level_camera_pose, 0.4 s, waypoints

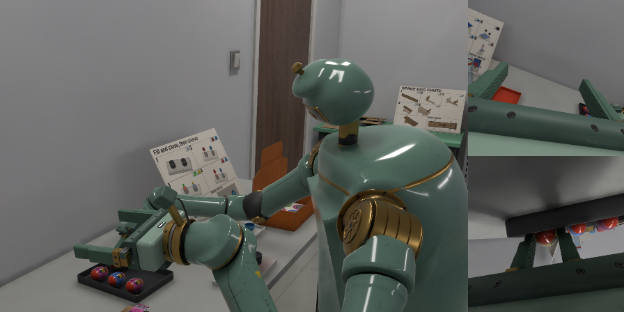R -295 622 1291, -43 53 -74, 87 1 -50, 32. L -198 328 781, -93 7 37, 36 -14 92, 110. Base. Camera 650, 1 24 97, 100 -2 0
R426655573457553426587501450032 L451582445407507537536486592110 B500500500

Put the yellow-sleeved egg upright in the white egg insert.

R443629586456553428588511454029 L451582445407507537536487592110
